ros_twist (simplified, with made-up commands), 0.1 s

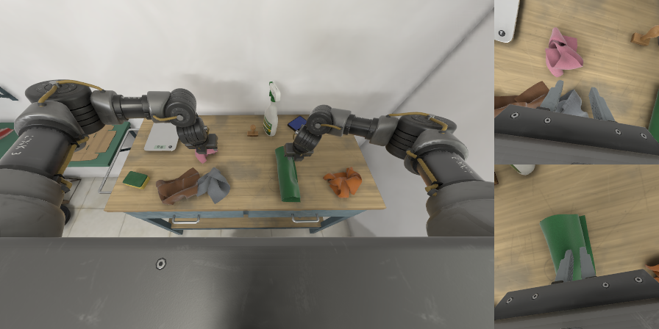R 550 -214 922, 26 0 -97, 1 -100 0, 14. L 546 168 1001, 38 0 -93, 0 -100 0, 50. Base. Head 0 59. Camera 118 0 1573, 52 0 -86, 0 -100 0

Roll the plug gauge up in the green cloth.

right_twist: {linear: {x: 0.002, y: 0.011, z: 0.050}, angular: {x: 0.00, y: 0.00, z: 0.00}}
right_gripper: {position: 0.014}
left_twist: {linear: {x: 0.000, y: 0.000, z: 0.000}, angular: {x: 0.00, y: 0.00, z: 0.00}}
left_gripper: {position: 0.050}
cmd_vel: {linear: {x: 0.000, y: 0.000}, angular: {z: 0.00}}
head: {pan: 0.00, tilt: 0.00}
